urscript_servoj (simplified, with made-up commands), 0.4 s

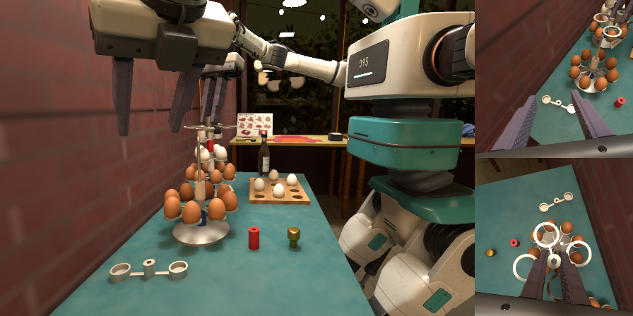R joints 105 9 -91 68 -77 77 0, 558 52 305, 16 29 -94, 86 -51 -1, 21. L joints 88 61 -73 66 -61 76 -54, 608 347 316, 38 -60 -71, -84 -54 0, 59. Torso joints 292. Base. Camera 483 698 339, 1 -98 -21, -100 0 -1
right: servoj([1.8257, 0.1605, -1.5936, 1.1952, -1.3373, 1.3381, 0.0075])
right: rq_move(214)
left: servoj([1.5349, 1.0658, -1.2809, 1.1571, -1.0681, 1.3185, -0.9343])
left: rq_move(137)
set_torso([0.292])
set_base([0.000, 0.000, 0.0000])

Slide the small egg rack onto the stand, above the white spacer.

right: servoj([1.8104, 0.1295, -1.5932, 1.1285, -1.3411, 1.3364, -0.0525])
right: rq_move(255)
left: servoj([1.5344, 1.0661, -1.2805, 1.1569, -1.0668, 1.3190, -0.9353])
set_base([0.000, 0.000, -0.0001])
